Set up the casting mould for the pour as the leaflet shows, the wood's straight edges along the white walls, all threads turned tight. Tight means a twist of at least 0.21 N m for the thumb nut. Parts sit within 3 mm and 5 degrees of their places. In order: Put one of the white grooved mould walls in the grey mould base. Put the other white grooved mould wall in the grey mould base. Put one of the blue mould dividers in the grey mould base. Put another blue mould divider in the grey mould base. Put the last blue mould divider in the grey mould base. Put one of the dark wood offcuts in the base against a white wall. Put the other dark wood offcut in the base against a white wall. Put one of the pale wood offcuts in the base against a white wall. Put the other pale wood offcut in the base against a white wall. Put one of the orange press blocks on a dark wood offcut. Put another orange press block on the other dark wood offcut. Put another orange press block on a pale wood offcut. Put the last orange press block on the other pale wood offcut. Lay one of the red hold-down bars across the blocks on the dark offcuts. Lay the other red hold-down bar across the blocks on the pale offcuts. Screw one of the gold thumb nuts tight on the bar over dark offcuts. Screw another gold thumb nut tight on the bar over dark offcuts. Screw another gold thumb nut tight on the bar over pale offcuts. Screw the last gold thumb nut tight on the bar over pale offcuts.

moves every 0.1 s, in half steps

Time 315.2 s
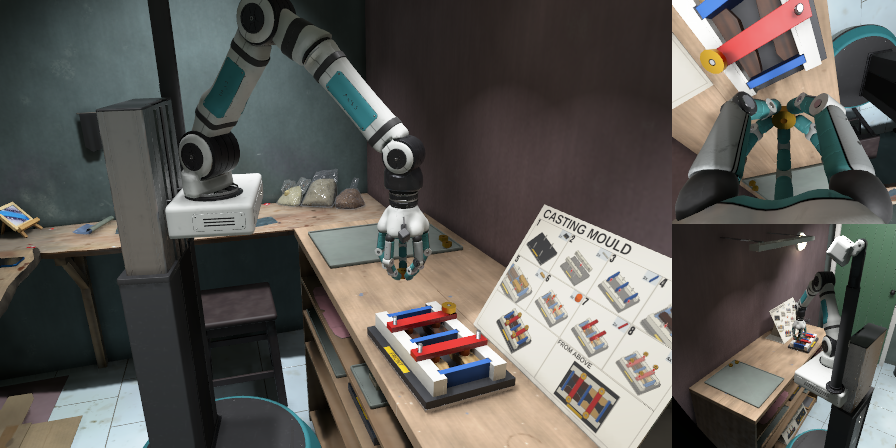C519 R529616489500600501449499586025t500481646i518494646m512516646r488517646l480494647e461486529

R468512380497488499500t500509495l516506491
R470516387497490499500
R476524415
R486530448
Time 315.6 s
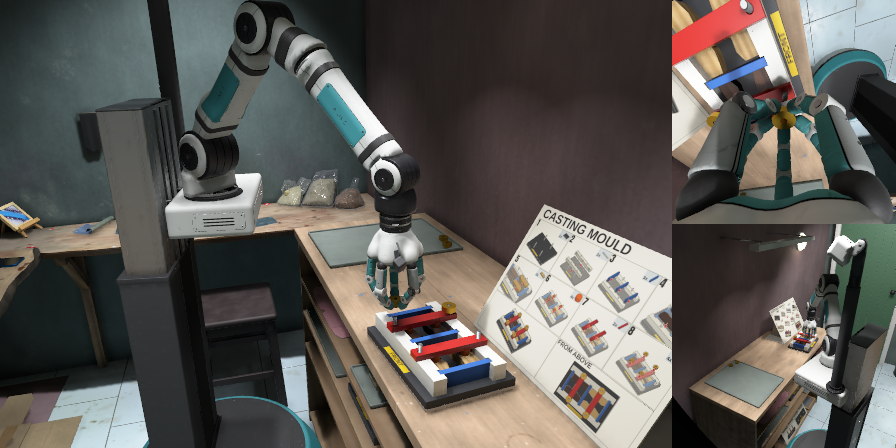C519 R523621468500600501444500583025t500481646i518494646m512516646r488517646l480494647e462491517

R494520477
hold
hold
hold
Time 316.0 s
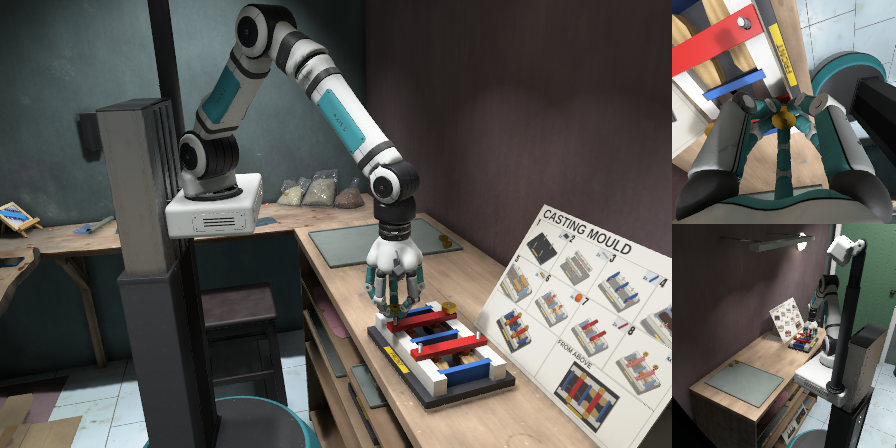C519 R522623466500600500444500583025t500481646i518494646m512516646r488517646l480494647e463493515

hold
hold
R497498503
R498498505t500509496r509487492l516504491
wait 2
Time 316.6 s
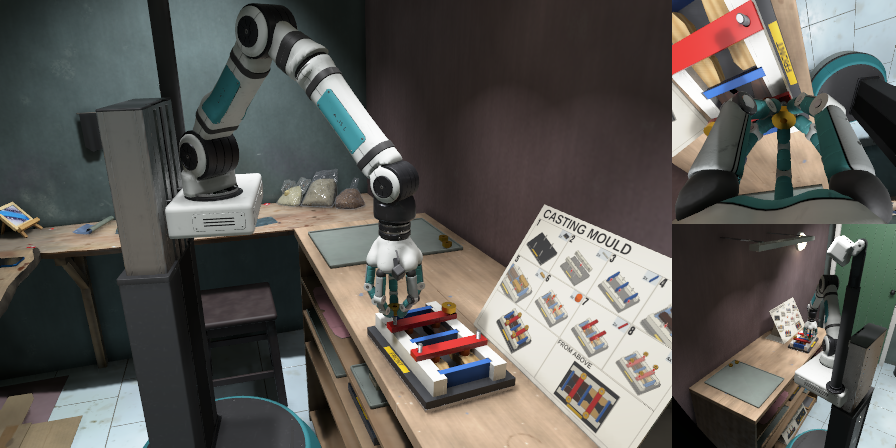C519 R522623467500600500445500583025t500480646i519494646m512516646r488516646l481493647e463493515

hold
R498500501
hold
R500502500
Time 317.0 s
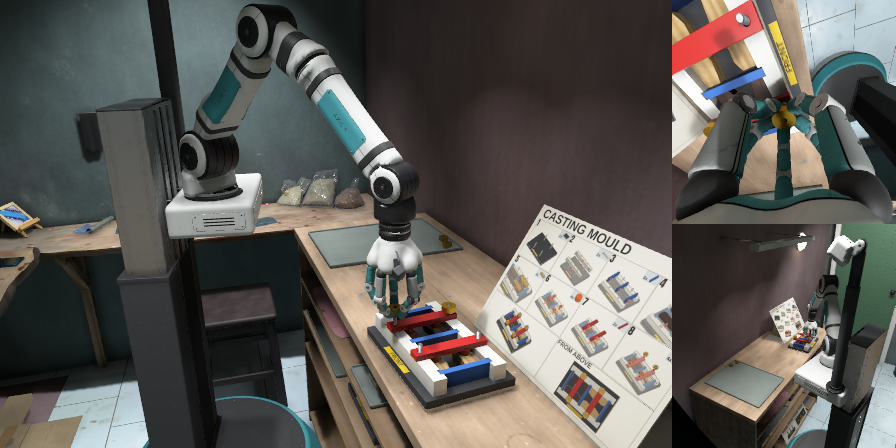C519 R522623467500600500445500583025t500480646i519494646m512516646r488516646l481493647e463493515

R500506500
R498508501
R496508501
R496506501
